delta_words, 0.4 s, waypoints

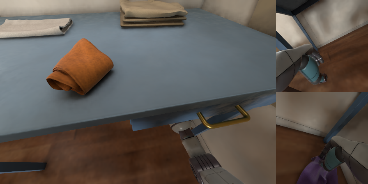R 261 834 534, 1 100 4, 34 -4 94, 4, tips 23 49 151, 29 74 154, 5 74 153. L -541 601 -144, 6 98 19, 26 17 -95, 46, tips 21 -25 153, 30 -91 155, 6 -91 155. Base. Head 0 52. Camera 943, 0 79 61, 100 0 0

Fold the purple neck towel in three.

R left 14 up 49 near 76 tipaway 1 ccw 3 tipright 1 close 4t500512496i500488496m500497499 L open 1t500499500 B500500500 E501500
